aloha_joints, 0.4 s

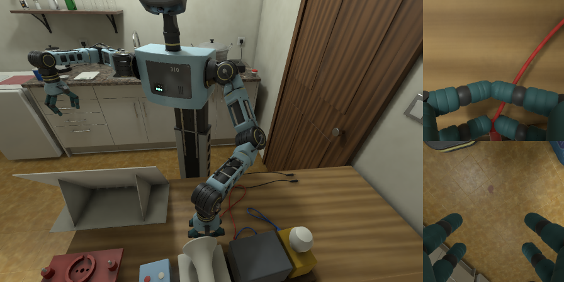R joints 95 126 -86 127 92 -98 14, 236 -501 260, 0 -1 -100, 98 -22 0, 64, tips 19 -40 131, 19 40 131, -19 40 131, -19 -39 131. L joints 32 34 -33 78 45 -95 -49, 500 284 31, -5 -3 -100, -36 93 -1, 0, tips 19 4 110, 19 -7 111, -19 -9 108, -19 9 108. Torso joints 819. Base. Camera 815 388 697, -76 -22 -61, -29 96 2
[0.558, 0.586, -0.575, 1.370, 0.794, -1.651, -0.857, 0.00, 0.019, 0.004, 0.110, 0.019, -0.007, 0.111, -0.019, -0.009, 0.108, -0.019, 0.009, 0.108, 1.661, 2.197, -1.502, 2.212, 1.605, -1.712, 0.237, 0.57, 0.019, -0.040, 0.131, 0.019, 0.040, 0.131, -0.019, 0.040, 0.131, -0.019, -0.039, 0.131, 0.819, 0.000, 0.000, 0.000]

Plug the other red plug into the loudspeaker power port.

[0.579, 0.581, -0.576, 1.335, 0.795, -1.648, -0.877, 0.00, 0.019, -0.001, 0.106, 0.019, -0.001, 0.106, -0.019, -0.007, 0.107, -0.019, 0.006, 0.106, 1.661, 2.197, -1.502, 2.212, 1.605, -1.712, 0.237, 0.57, 0.019, -0.040, 0.131, 0.019, 0.040, 0.132, -0.019, 0.041, 0.131, -0.019, -0.040, 0.131, 0.819, 0.000, 0.000, 0.000]
